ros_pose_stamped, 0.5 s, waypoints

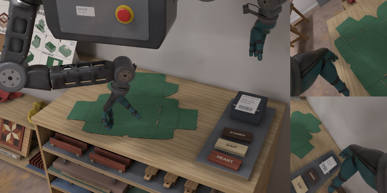R 317 -402 319, -32 -7 -94, 92 19 -33, 96, tips 15 -12 123, 21 106 124, 4 106 125, -13 107 122. L 112 34 99, 1 -42 -91, 5 -91 42, 96, tips 15 12 123, 21 -106 124, 4 -106 125, -13 -107 122. Base. Camera -904 -357 897, 81 24 -54, 28 -96 -2
right_pose: {position: {x: 0.3167, y: -0.4016, z: 0.3191}, orientation: {x: -0.622, y: -0.765, z: 0.132, w: 0.103}}
right_gripper: {position: 0.0960}
right_thumb: {thumb_x: 0.0149, thumb_y: -0.0120, thumb_z: 0.1231}
right_index: {index_x: 0.0211, index_y: 0.1057, index_z: 0.1242}
right_middle: {middle_x: 0.0039, middle_y: 0.1063, middle_z: 0.1253}
right_ring: {ring_x: -0.0125, ring_y: 0.1067, ring_z: 0.1216}
left_pose: {position: {x: 0.1119, y: 0.0345, z: 0.0989}, orientation: {x: 0.976, y: 0.026, z: 0.002, w: 0.216}}
left_gripper: {position: 0.0960}
left_thumb: {thumb_x: 0.0151, thumb_y: 0.0120, thumb_z: 0.1231}
left_index: {index_x: 0.0211, index_y: -0.1057, index_z: 0.1242}
left_middle: {middle_x: 0.0040, middle_y: -0.1063, middle_z: 0.1253}
left_ring: {ring_x: -0.0125, ring_y: -0.1068, ring_z: 0.1216}
base: {forward: 0.0000, left: 0.0000, turn_left: 0.000}

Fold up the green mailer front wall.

right_pose: {position: {x: 0.3203, y: -0.3922, z: 0.2564}, orientation: {x: -0.609, y: -0.780, z: 0.066, w: 0.129}}
left_pose: {position: {x: 0.1120, y: 0.0343, z: 0.0988}, orientation: {x: 0.976, y: 0.026, z: 0.002, w: 0.216}}
base: {forward: -0.0001, left: 0.0000, turn_left: 0.000}
